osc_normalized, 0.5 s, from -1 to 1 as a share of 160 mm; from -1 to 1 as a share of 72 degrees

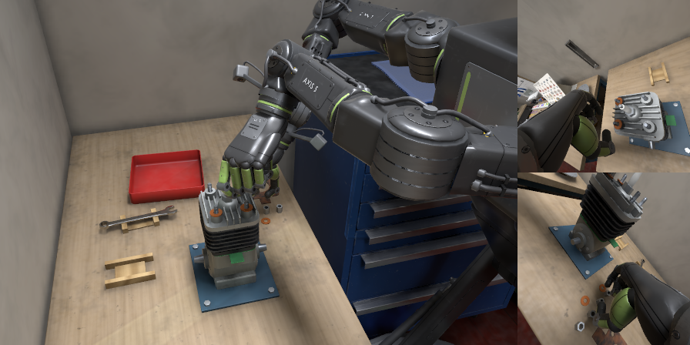R 360 -317 51, 0 0 -100, 97 26 0, 18, tips 17 24 106, 17 70 108, 6 44 74, -10 40 66, -22 39 60. L 446 -150 223, -4 10 -99, -91 -41 0, 18, tips 17 -23 106, 17 -70 108, 7 -44 74, -10 -40 66, -21 -39 59. Base. Camera 666 440 706, -31 -76 -57, -93 38 0

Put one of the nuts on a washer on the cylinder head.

[0.017, -0.007, 0.033, 0.001, 0.000, 0.027, 0.63, 0.000, 0.000, 0.000, 0.003, 0.002, 0.010, 0.000, 0.000, 0.000, 0.000, 0.000, 0.000, 0.000, 0.000, 0.000, 0.001, 0.002, 0.011, 0.000, 0.000, 0.000, 0.61, 0.000, 0.000, 0.000, 0.000, 0.000, 0.000, 0.000, 0.000, 0.000, 0.000, 0.000, 0.000, 0.000, 0.000, 0.000, 0.000, 0.000, 0.000]
